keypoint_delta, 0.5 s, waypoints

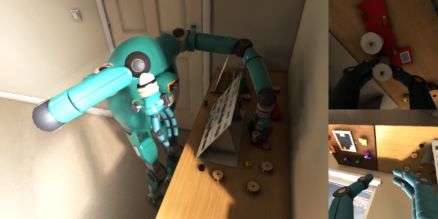R -43 506 500, 27 90 -33, 30 25 92, 44, tips 0 -31 146, 12 30 147, -12 30 147. L 359 863 812, -6 100 4, 50 7 -87, 16, tips 0 18 145, 12 -15 146, -12 -15 146. Base. Camera 907, -7 62 78, 99 11 0

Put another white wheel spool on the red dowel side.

Rt500500500i500500500m500500500 L500507500492499513507501488t500496498i500504499m500503499 B500500500
